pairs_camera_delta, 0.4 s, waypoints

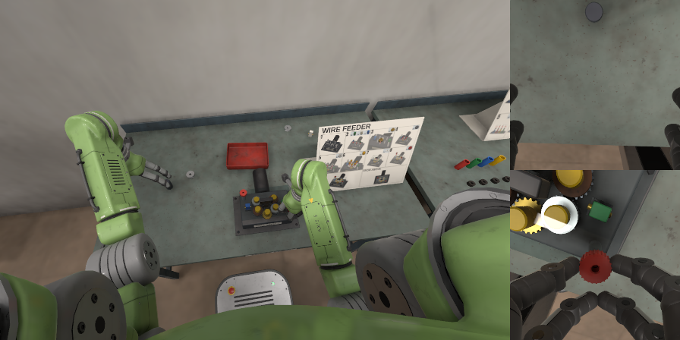R 137 148 718, 0 53 85, 86 -43 27, 23, tips 18 -19 146, 18 20 147, -18 9 147, -18 -5 147. L -368 43 671, 0 53 85, 99 -12 7, 126, tips 18 74 147, 18 -74 147, -18 -74 147, -18 74 147. Base. Head -8 58. Camera 814, 0 -53 -85

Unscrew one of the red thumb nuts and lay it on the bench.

R: position x=-4 y=+2 z=+3 rotation rx=-0.2 ry=+8.2 rz=+13.1 grip=+18 thumb thumb_x=+0 thumb_y=-12 thumb_z=+0 index index_x=+0 index_y=+10 index_z=-1 middle middle_x=+0 middle_y=+16 middle_z=-1 ring ring_x=+0 ring_y=-17 ring_z=-1 | L: position x=+0 y=-1 z=+1 | base forward=+0 left=+0 turn_left=+0.0 | head pan=-0.1 tilt=-0.2
